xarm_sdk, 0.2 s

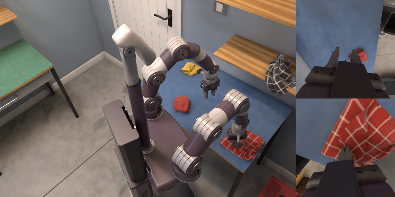R 436 -91 777, 2 1 -100, 90 -43 2, 2. L 424 171 940, 4 -2 -100, -100 0 -4, 40. Base. Camera -210 -591 2066, 21 62 -76, 90 -42 -9
right.set_servo_cartesian([436.2, -91.4, 777.2, 179.0, -0.9, 64.7])
right.set_gripper_position(18)
left.set_servo_cartesian([424.4, 170.7, 940.1, -177.7, -1.4, -90.2])
left.set_gripper_position(359)
base.move(0.0, 0.0, 0.0)

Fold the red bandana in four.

right.set_servo_cartesian([438.2, -92.1, 786.3, 179.0, -0.9, 64.7])
right.set_gripper_position(19)
left.set_servo_cartesian([424.5, 170.6, 940.1, -177.7, -1.4, -90.2])
